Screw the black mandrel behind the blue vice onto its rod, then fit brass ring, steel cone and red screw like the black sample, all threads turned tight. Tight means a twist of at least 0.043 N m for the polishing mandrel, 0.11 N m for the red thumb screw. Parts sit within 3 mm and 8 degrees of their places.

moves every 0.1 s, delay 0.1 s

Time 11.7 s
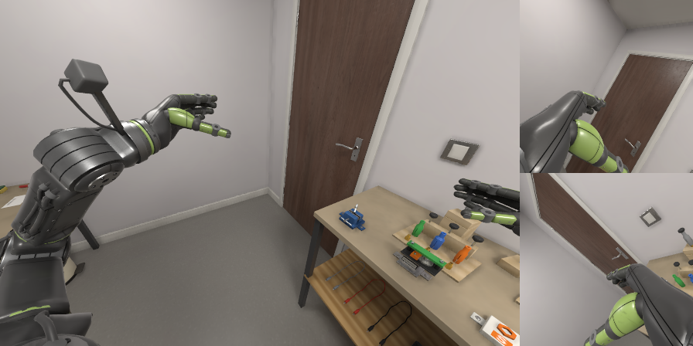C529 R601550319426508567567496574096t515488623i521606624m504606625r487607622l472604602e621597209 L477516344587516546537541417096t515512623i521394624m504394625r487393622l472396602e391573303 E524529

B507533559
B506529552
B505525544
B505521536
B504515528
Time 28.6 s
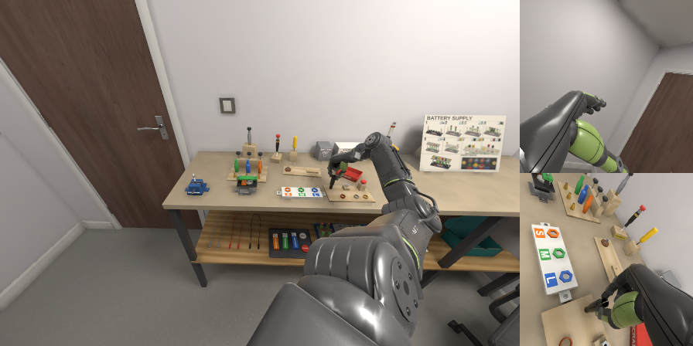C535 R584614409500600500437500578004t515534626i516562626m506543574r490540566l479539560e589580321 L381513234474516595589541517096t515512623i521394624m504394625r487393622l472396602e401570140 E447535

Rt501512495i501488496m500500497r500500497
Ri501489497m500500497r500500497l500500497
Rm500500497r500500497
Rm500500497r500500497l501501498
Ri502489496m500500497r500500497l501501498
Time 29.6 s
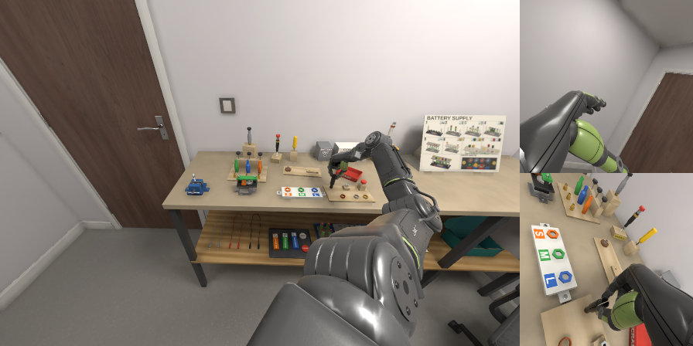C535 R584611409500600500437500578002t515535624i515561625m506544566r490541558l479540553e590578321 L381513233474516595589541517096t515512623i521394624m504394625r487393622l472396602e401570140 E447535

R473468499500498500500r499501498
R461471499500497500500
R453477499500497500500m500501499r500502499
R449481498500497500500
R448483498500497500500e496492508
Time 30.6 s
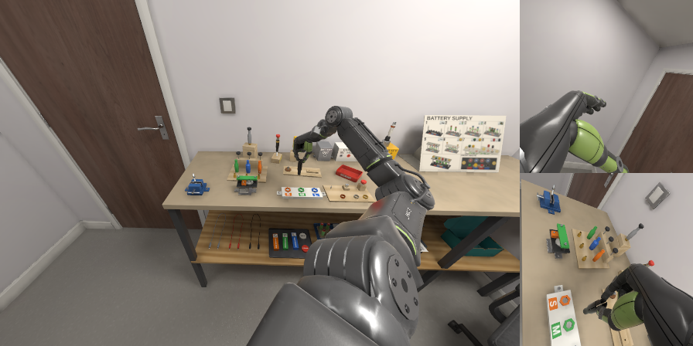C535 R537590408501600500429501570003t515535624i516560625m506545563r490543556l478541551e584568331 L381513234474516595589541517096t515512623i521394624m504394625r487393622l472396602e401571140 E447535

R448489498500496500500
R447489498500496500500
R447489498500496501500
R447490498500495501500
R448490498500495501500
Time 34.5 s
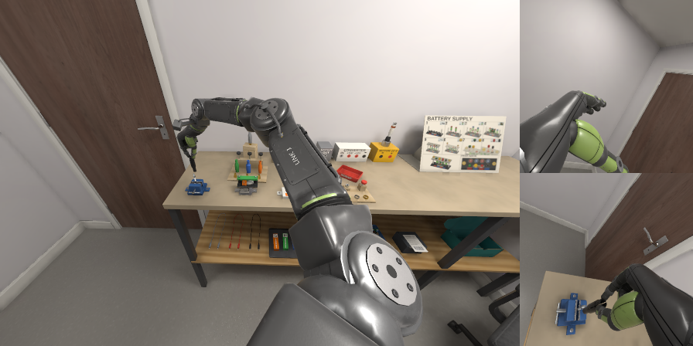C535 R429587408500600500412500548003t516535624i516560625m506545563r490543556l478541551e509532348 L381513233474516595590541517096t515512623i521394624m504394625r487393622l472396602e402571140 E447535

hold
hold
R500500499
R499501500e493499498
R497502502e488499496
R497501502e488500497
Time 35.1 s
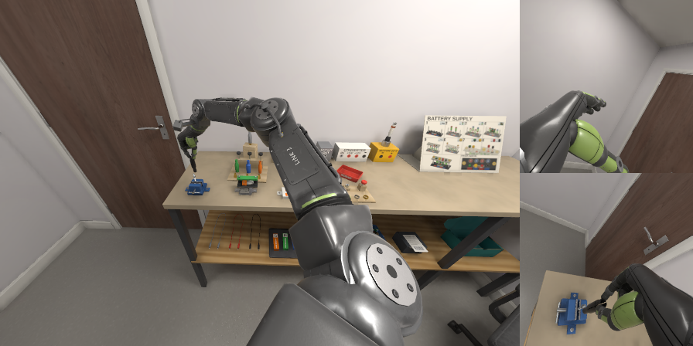C535 R429587408500600500412500548003t516535624i516560625m506545563r490543556l478541551e506532348 L381513233474516595590541517096t515512623i521394624m504394625r487393622l472396602e402570140 E447535

R497501501e490501497
R498501501e492501497
Re495500498
hold
hold
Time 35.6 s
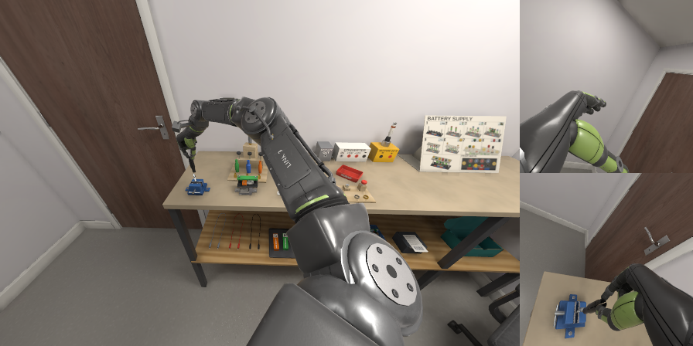C535 R428589409500600500412500548003t516535624i516560625m506545563r490543556l478541551e504532347 L381513233474516595590541517096t515512623i521394624m504394625r487393622l472396602e402571140 E447535

hold
hold
R501500499
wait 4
R501499500
hold
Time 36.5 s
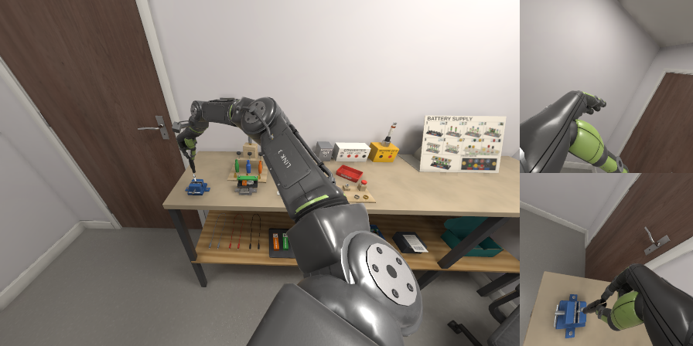C535 R428589409500600500412500548003t516535624i516560625m506545563r490543556l478541551e503532347 L381513233474516595590541517096t515512623i521394624m504394625r487393622l472396602e402571140 E447535

R500499499
hold
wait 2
R501500499
hold
R501500500501501501500
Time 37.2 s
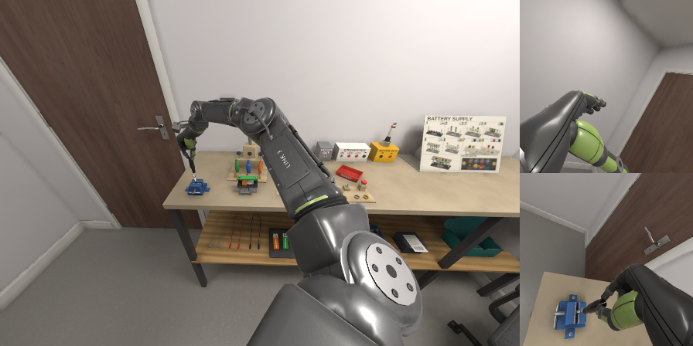C535 R427589409500600500412500548003t516535624i516560625m506545563r490543556l478541551e503532347 L381513233474516595590541517096t515512623i521394624m504394625r487393622l472396602e402571140 E447535

hold
R501498499500500500500
hold
hold
hold
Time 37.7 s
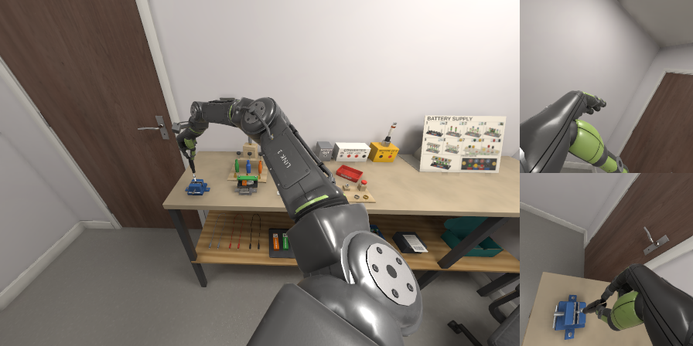C535 R427589409499600501412499548003t516535624i516560625m506545563r490543556l478541551e503532347 L381513233474516595590541517096t515512623i521394624m504394625r487393622l472396602e402571140 E447535

R502499499
R504499498 B502500500
R506499498 B504501500
R506499498 B506502500
R507499497 B507502500
R508498496 B509503500
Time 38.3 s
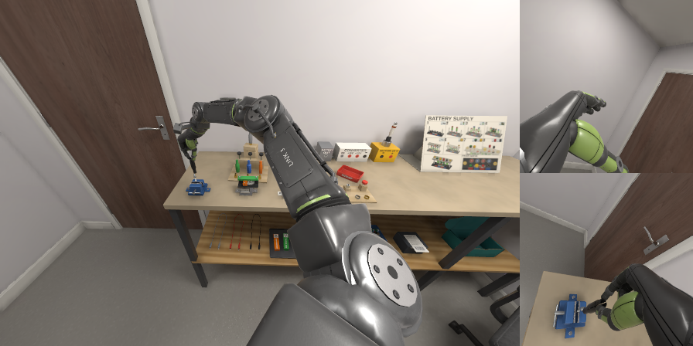C535 R429589408499600501412499548003t516535624i516560625m506545563r490543556l478541551e506530347 L381513233474516595590541517096t515512623i521394624m504394625r487393622l472396602e401571140 E447535

R511499496 B510503500
R512499496t501516494 B511503500
R513498495 B512504500
R515499495 B513504499
R514499494 B514504499
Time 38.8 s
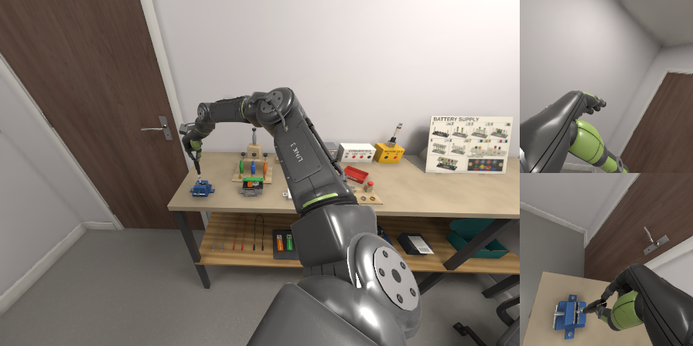C535 R435589406499600501413499548003t516535624i516560625m506545563r490543556l478541551e514526348 L381513233474516595590541517096t515512623i521394624m504394625r487393622l472396602e401571140 E447535

R515499494 B515504500
R515499494 B515505500
R515498494 B515505500
R515498493 B515504500
R515498493e513493497 B515504500
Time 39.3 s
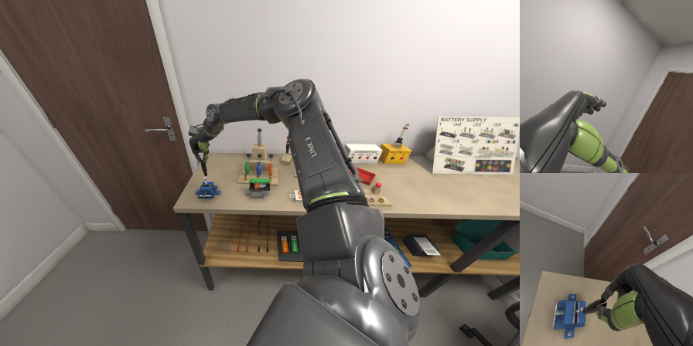C535 R443589403499600501413499548003t516535624i516560625m506545563r490543556l478541551e523522348 L381513233474516595590541517096t515512623i521394624m504394625r487393622l472396602e401571140 E447535

R515499495e512493497 B515504499
R515499495 B514504499
R513499495 B513504500
R513499495 B512504500
R512498495 B511503500
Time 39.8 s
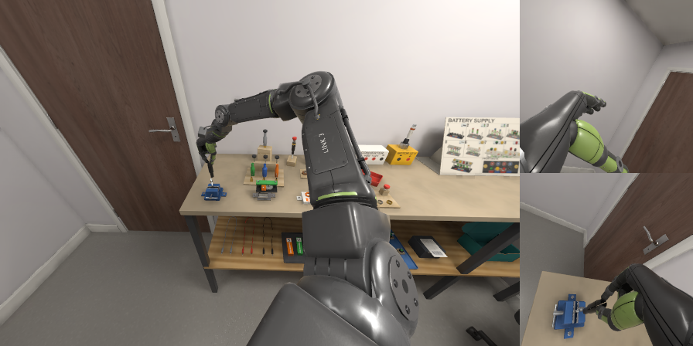C535 R450589400499600501413499548003t516535624i516560625m506545563r490543556l478541551e531519346 L381513233474516595590541517096t515512623i521394624m504394625r487393622l472396602e401571140 E447535

R510498495 B510503500
R509499496 B508503500
R507499497 B506502500
R505499497 B505501500
R504498499 B504501500
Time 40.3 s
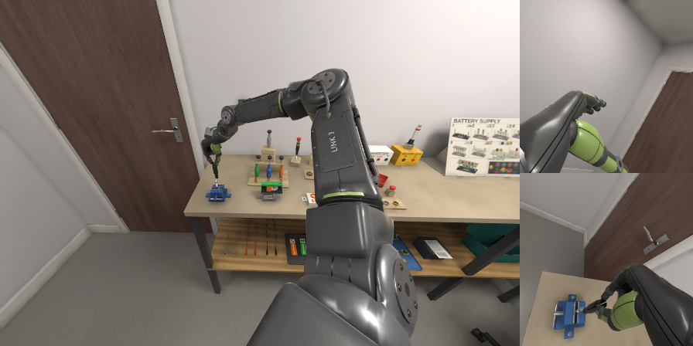C535 R455589399499600501412499548003t516535624i516560625m506545563r490543556l478541551e536518345 L381513233474516595590541517096t515512623i521394624m504394625r487393622l472396602e401571140 E447535

hold
R501499499
hold
hold
hold
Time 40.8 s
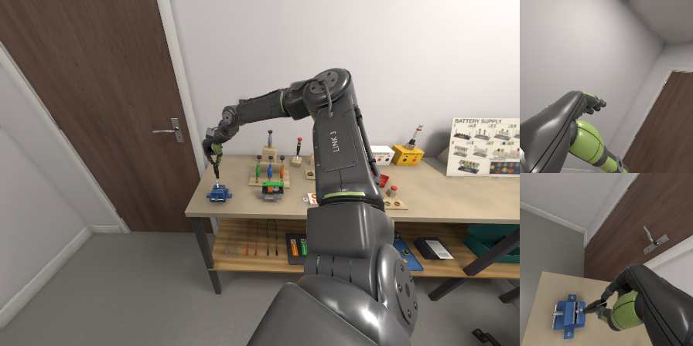C535 R455589399499600501412499548003t516535624i516560625m506545563r490543556l478541551e536518345 L381513233474516595590541517096t515512623i521394624m504394625r487393622l472396602e401571140 E447535

hold
hold
R498500500
R497501500
R496502500
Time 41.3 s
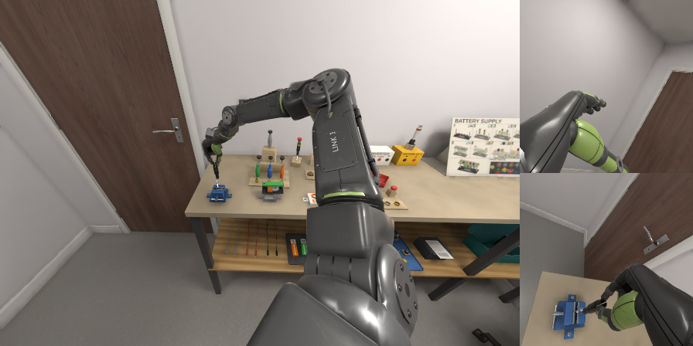C535 R454590399499600501412499548003t516535624i516560625m506545563r490543556l478541551e535519346 L381513233474516595590541517096t515512623i521394624m504394625r487393622l472396602e401571140 E447535

R498503500
R500503499
R501503499
R501504499
R502504498
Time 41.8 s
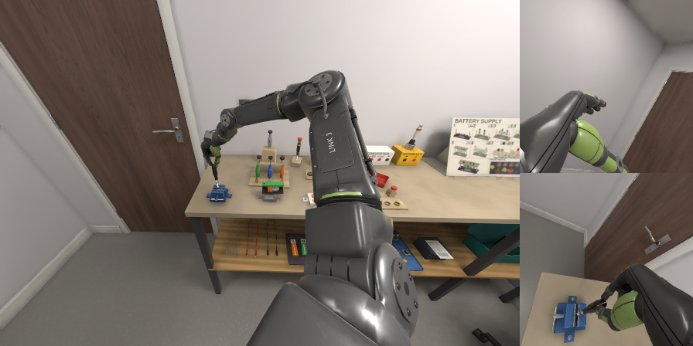C535 R454592399499600501412499548003t516535624i516560625m506545563r490543556l478541551e534520346 L381513233474516595590541517096t515512623i521394624m504394625r487393622l472396602e401571140 E447535

R502504498
R501504498
R501503499
R501498500
hold
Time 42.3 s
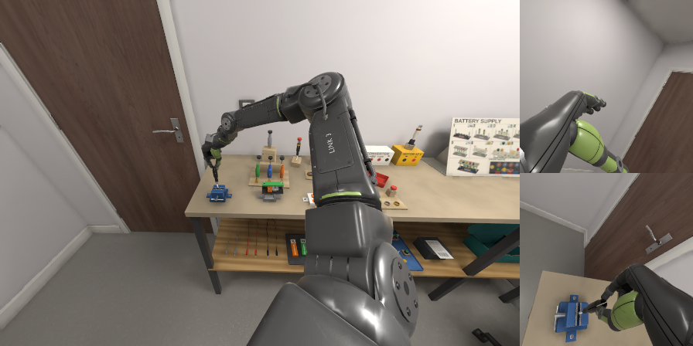C535 R454594399499600501412499548003t516535624i516560625m506545563r490543556l478541551e534520347 L381513234474516595590541517096t515512623i521394624m504394625r487393622l472396602e401571140 E447535

hold
R501499499
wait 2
Rt501511496i501490496m500500501r500500501l500500501
Rt500497500i500503500m500500502r500499502
Rt499495500i501505500m500500503r500499502l500499502
Rt495497500i505503500r500499502l501499502
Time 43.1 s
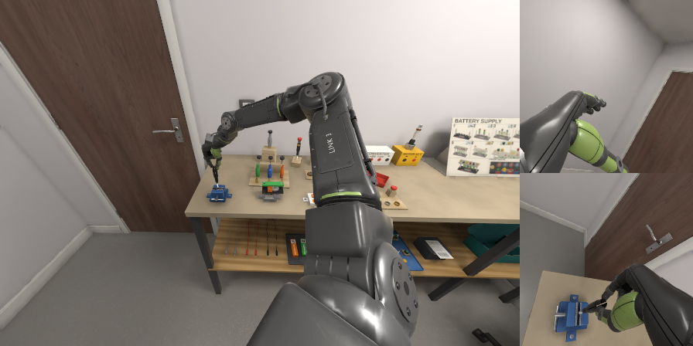C535 R454594399499600501412499548007t515532624i516562625m506545565r490542558l478541553e534520346 L381513233474516595590541517096t515512623i521394624m504394625r487393622l472396602e401571140 E447535

Rt490501500i509499500m500500502r500500502
Rt489505500i511495500m500500502r500500502l501500502
Rt492507500i507494500
Rt500509500i501492499m500500502r500500501
Rt509513498i495487496r500500501l500500501
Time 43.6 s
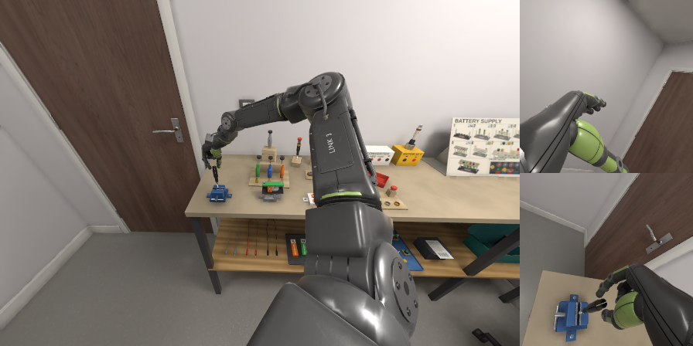C535 R454594399499600501412499548000t504537624i528557625m506545568r490542560l479541555e534520346 L381513233474516595590541517096t515512623i521394624m504394625r487393622l472396602e401571140 E447535

Rt513516496i493484494
Rt515510498i494488496
hold
R500499499t514511496i495488494
Rt513514495i496486493m500500501
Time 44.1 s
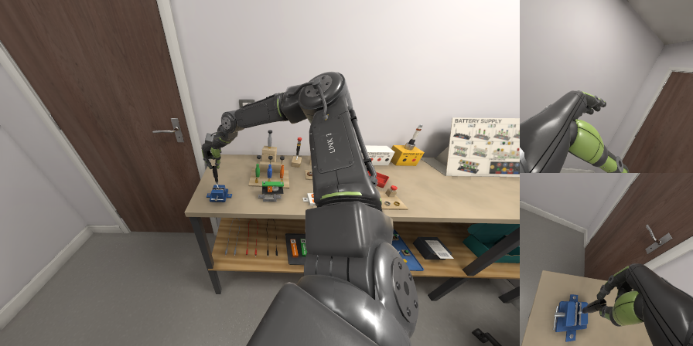C535 R454593399499600501412499548000t509536625i524557625m506545569r491542561l479540556e534520346 L381513233474516595590541517096t515512623i521394624m504394625r487393622l472396602e401571140 E447535

Rt512516494i496485493r500500501l500500501
Rt511517493
Rt510519493i497484493
Rt509520492
hold
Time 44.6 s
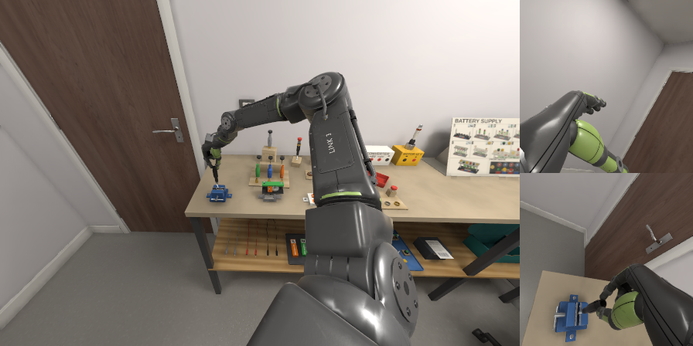C535 R454594399499600501412499548003t515534625i517559625m506545569r491542562l478540557e534520346 L381513233474516595590541517096t515512623i521394624m504394625r487393622l472396602e401571140 E447535

Rt502500499i498501500
Rt501497500i498504500
Rt501496500i499505500
Rt498497499i503503499
Rt492500500i508500500
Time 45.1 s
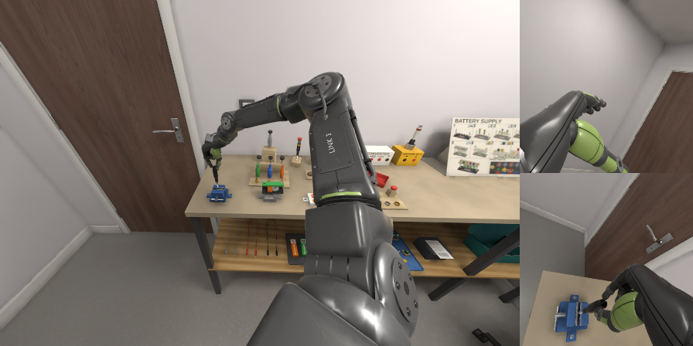C535 R454594398499600501412499548009t516530624i516564625m506545570r491542562l478540557e534520346 L381513233474516595590541517096t515512623i521394624m504394625r487393622l472396602e401571140 E447535

Rt488504500i511496500
Rt488506500i510494500
Rt496508499i504493499
Rt505512498i497489497
Rt512516497i493485495
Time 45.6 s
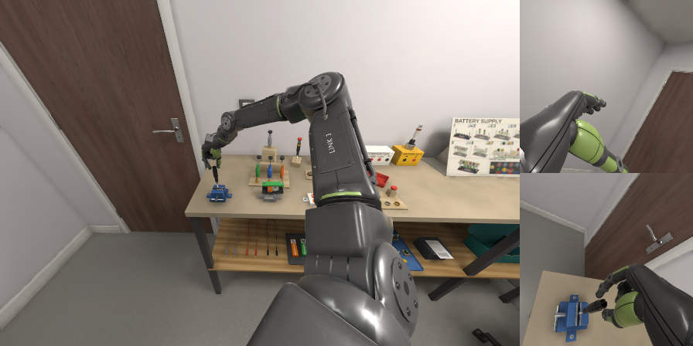C535 R454594398499600501412499548000t504538624i527555624m506545570r491542562l478540557e534520346 L381513233474516595590541517096t515512623i521394624m504394625r487393622l472396602e401571140 E447535

Rt515511498
hold
Rt514511497i496489495
Rt513513495i495487494
Rt513515494
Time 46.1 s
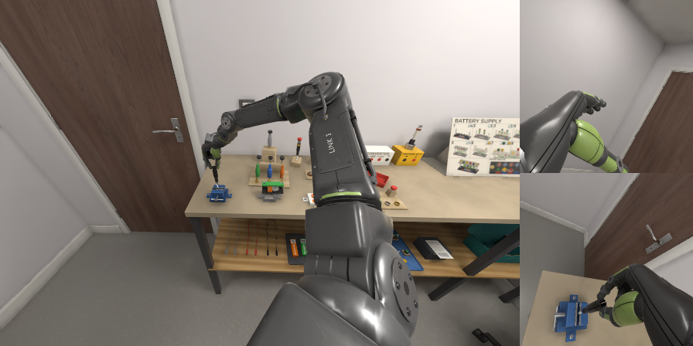C535 R454593399499600501412499548000t510536625i523557625m506545570r491542562l478540557e534520346 L381513233474516595590541517096t515512623i521394624m504394625r487393622l472396602e401571140 E447535

Rt512517493
Ri498484493
Rt509519493
Ri499483493
Rt502501499i498501499
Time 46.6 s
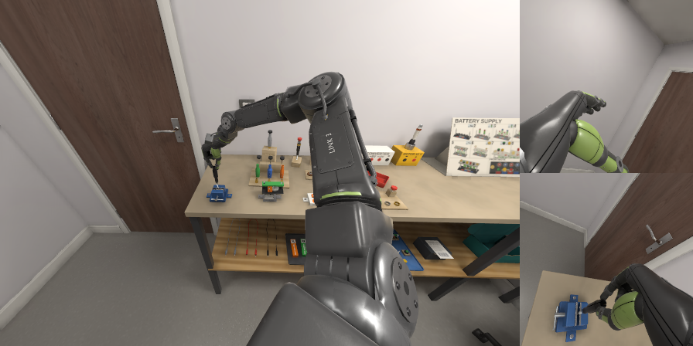C535 R454594399499600501412499548003t515534625i517559625m506545570r491542562l478540557e534520346 L381513233474516595590541517096t515512623i521394624m504394625r487393622l472396602e401571140 E447535

Rt502498499i499503499
Rt501496499i499505500
Rt499497500i501503500
Rt494499500i506501500
Rt489503500i510498500
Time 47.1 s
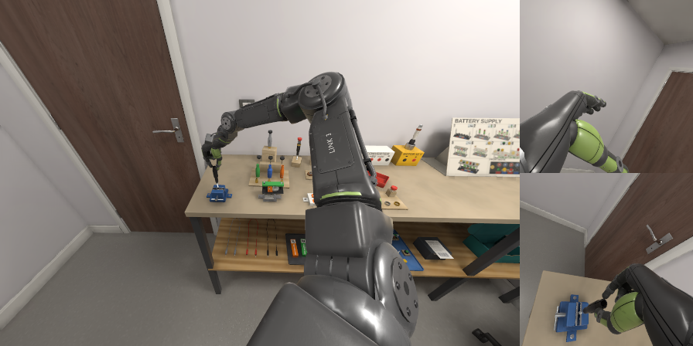C535 R454594398499600501412499548010t515530624i518564625m506545570r491542562l478540557e534520346 L381513233474516595590541517096t515512623i521394624m504394625r487393622l472396602e401571140 E447535

Rt488506500i511495500
Rt493507500i507494500
Rt502510499i500490498
Rt510514498i494486496
Rt513516496i493484494
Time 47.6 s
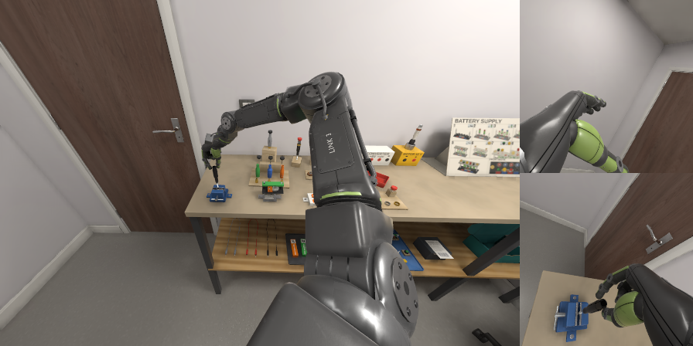C535 R454594399500600501412499548000t506538624i526555624m506545570r491542562l478540557e534520346 L381513233474516595590541517096t515512623i521394624m504394625r487393622l472396602e401571140 E447535

Rt515511498i495489496
Rt514511497i495489495
Rt514512496i495488494
Rt513514495
Rt512516493i496486493
